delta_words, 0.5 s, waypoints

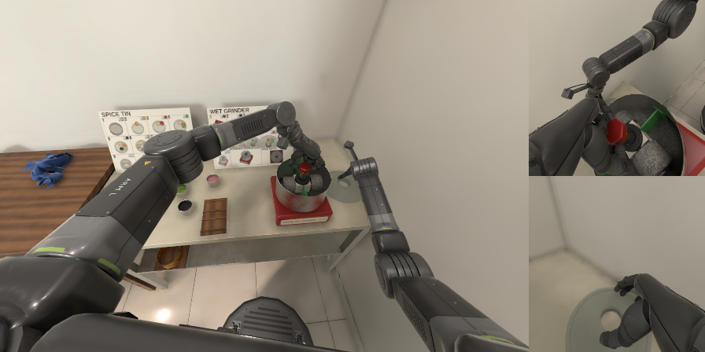R 378 575 545, -19 89 42, 92 1 40, 76, tips 15 1 125, 24 92 126, 6 92 126, -10 40 66, -22 39 60. L 144 450 449, -1 100 0, -99 -1 15, 28, tips 15 -17 107, 17 -75 108, 6 -45 63, -10 -43 56, -22 -42 51. Base. Head 7 47. Camera 662, 0 73 68, 100 0 0

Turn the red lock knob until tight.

R right 0 tipaway 0 close 1t500500500i500500500m500500500r500501499l500500500 L left 2 near 2 ccw 45 open 2t501501500i499498500m500500506r500501504l500501504 B500500500
